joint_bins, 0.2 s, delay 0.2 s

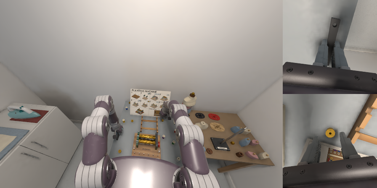R joints -3 76 16 46 0 41 -27, 581 -165 56, 1 0 -100, -50 87 0, 46. L joints 13 62 27 90 3 2 -19, 395 264 14, -1 0 -100, 6 100 0, 15. Torso joints 840. Base. Camera 26 9 920, 72 7 -69, 10 -100 0

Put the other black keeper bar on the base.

128 128 128 128 128 128 128 125 122 111 129 144 127 128 135 18 128 128 128 128
